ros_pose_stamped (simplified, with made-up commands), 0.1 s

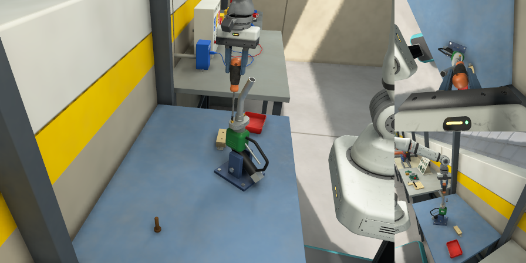R 496 -32 404, 0 0 -100, 99 -11 0, 33. Base. Camera 383 816 744, 22 -81 -55, -97 -26 0
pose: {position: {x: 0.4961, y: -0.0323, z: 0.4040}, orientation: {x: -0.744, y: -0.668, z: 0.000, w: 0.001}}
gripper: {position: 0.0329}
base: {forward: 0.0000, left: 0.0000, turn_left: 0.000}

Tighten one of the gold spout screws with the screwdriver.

pose: {position: {x: 0.4947, y: -0.0316, z: 0.4048}, orientation: {x: -0.538, y: -0.843, z: 0.001, w: -0.002}}
gripper: {position: 0.0232}
base: {forward: 0.0002, left: 0.0000, turn_left: 0.000}
